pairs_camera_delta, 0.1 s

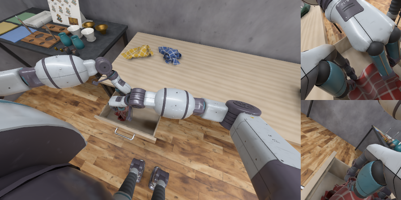R -213 61 668, -19 43 88, -92 -39 0, 0, tips 17 52 151, 33 66 154, 5 69 154. L -181 -24 716, -13 46 88, -93 -36 5, 0, tips 23 -52 151, 33 -68 154, 6 -65 152. Base. Head 20 60. Camera 1430, 0 -50 -87

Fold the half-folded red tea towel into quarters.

R: position x=+16 y=+13 z=+10 rotation rx=+0.5 ry=-1.6 rz=+0.9 thumb thumb_x=+8 thumb_y=+33 thumb_z=-16 index index_x=-4 index_y=-21 index_z=-10 middle middle_x=+1 middle_y=-13 middle_z=-7 | L: position x=+15 y=+12 z=+10 rotation rx=+0.7 ry=-1.3 rz=+0.7 thumb thumb_x=+4 thumb_y=-32 thumb_z=-16 index index_x=-4 index_y=+25 index_z=-12 middle middle_x=+0 middle_y=+8 middle_z=-4 | base forward=+0 left=+0 turn_left=+0.0
